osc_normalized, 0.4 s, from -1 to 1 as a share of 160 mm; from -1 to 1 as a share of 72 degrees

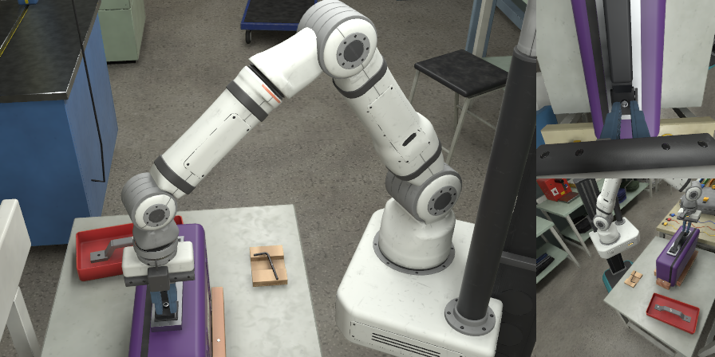R 405 397 972, 0 0 -100, -87 -49 1, 13. Base. Camera -68 1035 1793, 32 -74 -59, -92 -39 -2

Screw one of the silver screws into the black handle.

[0.000, 0.000, 0.000, 0.000, 0.000, 0.000, 1.00, 0.000, 0.000, 0.000]
